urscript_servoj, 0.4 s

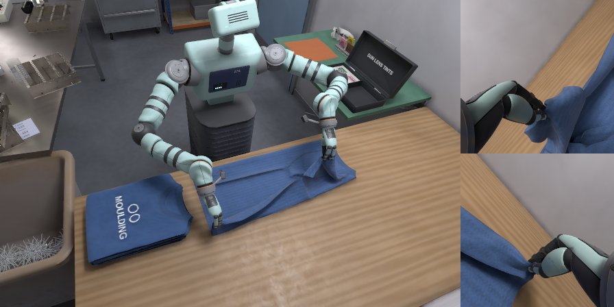R joints 67 54 -48 84 55 -66 66, 705 -247 72, 24 0 -97, 97 0 24, 0, tips 13 34 105, 19 43 106, 3 41 105. L joints 69 66 -42 107 75 -81 71, 619 223 160, 19 -2 -98, -97 14 -19, 0, tips 12 -33 105, 18 -44 106, 3 -41 106. Torso joints 175. Base. Camera 1154 -393 985, -61 25 -75, 34 94 3
servoj([1.1715, 0.9422, -0.8318, 1.4622, 0.9686, -1.1454, 1.1552]) # right
rq_move(255) # right
set_thumb([0.013, 0.034, 0.105]) # right
set_index([0.019, 0.043, 0.106]) # right
set_middle([0.003, 0.041, 0.105]) # right
servoj([1.2055, 1.1537, -0.7345, 1.8659, 1.3039, -1.4212, 1.2322]) # left
rq_move(255) # left
set_thumb([0.012, -0.033, 0.105]) # left
set_index([0.018, -0.044, 0.106]) # left
set_middle([0.003, -0.041, 0.106]) # left
set_torso([0.175])
set_base([0.000, 0.000, 0.0000])

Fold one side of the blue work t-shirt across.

servoj([1.1413, 0.9623, -0.8215, 1.5182, 0.9325, -1.1456, 1.1935]) # right
set_thumb([0.019, 0.072, 0.080]) # right
set_index([0.014, 0.016, 0.090]) # right
set_middle([0.004, 0.030, 0.098]) # right
servoj([1.1859, 1.1658, -0.7372, 1.9172, 1.2638, -1.4435, 1.3081]) # left
set_thumb([0.019, -0.072, 0.081]) # left
set_index([0.015, -0.018, 0.090]) # left
set_middle([0.005, -0.026, 0.096]) # left
